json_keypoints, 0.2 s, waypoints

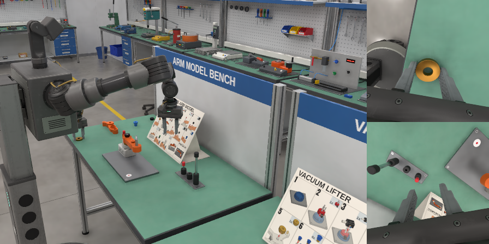R 529 -299 249, 0 -1 -100, -70 71 -1, 44. L 305 414 12, 0 0 -100, 100 0 0, 43. Base. Camera -312 -1655 907, 52 77 -36, 83 -56 0
{"right": {"points": [529.0, -298.6, 368.6, 551.9, -321.8, 248.8, 507.0, -276.5, 248.4]}, "left": {"points": [305.0, 413.9, 132.2, 336.4, 413.8, 12.2, 273.5, 413.8, 12.2]}, "base": [0.0, 0.0, 0.000]}

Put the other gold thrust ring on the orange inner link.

{"right": {"points": [529.0, -298.2, 368.6, 552.0, -321.5, 248.8, 507.0, -276.2, 248.4]}, "left": {"points": [305.2, 413.9, 132.2, 331.6, 413.9, 12.2, 278.6, 413.9, 12.2]}, "base": [2.3, 0.0, -0.016]}
